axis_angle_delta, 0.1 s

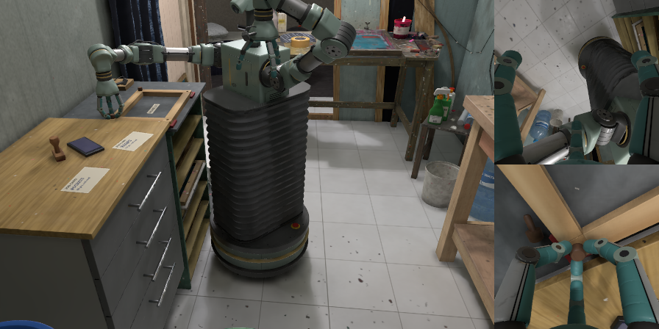R 619 -191 959, 1 2 -100, 27 96 2, 19, tips 0 -16 146, 16 10 146, -16 9 146. L 274 360 1210, 0 0 -100, 68 -74 0, 142, tips 0 82 147, 71 -41 147, -71 -41 147. Base. Camera 1113 1346 1599, -53 -68 -51, -78 62 -2

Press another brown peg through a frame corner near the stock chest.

right position: 0.0 0.0 -0.1; gripper: 2.8; thumb: 0.0 -0.7 0.0; index: 0.5 0.2 0.0; middle: -0.5 0.3 0.0
left position: 0.0 0.0 0.0
base: 0.0 0.0 0.0
